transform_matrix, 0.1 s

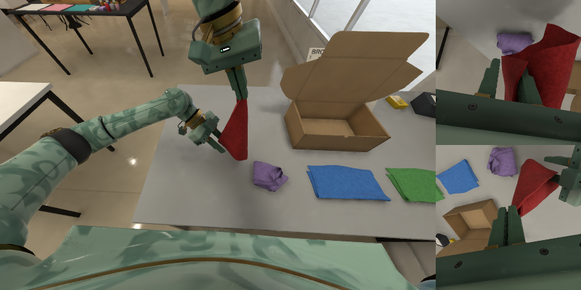R 423 -37 364, -4 -37 -93, 13 92 -37, 3. L 417 -1 145, -28 -69 -67, 93 -38 1, 26. Base. Head 3 56. Camera 131 4 577, 56 3 -83, 5 -100 0
right matrix: -0.990 0.134 -0.043 0.423 0.141 0.920 -0.366 -0.037 -0.009 -0.369 -0.930 0.364; gripper: 0.003
left matrix: 0.258 0.926 -0.277 0.417 0.617 -0.379 -0.690 -0.001 -0.744 0.007 -0.669 0.145; gripper: 0.026
base: 0.000 0.000 0.000
head: 0.052 0.980

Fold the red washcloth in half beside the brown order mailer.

right matrix: -0.990 0.134 -0.044 0.423 0.141 0.919 -0.368 -0.037 -0.009 -0.371 -0.929 0.364; gripper: 0.000
left matrix: 0.258 0.925 -0.278 0.424 0.618 -0.379 -0.689 0.008 -0.743 0.006 -0.670 0.144
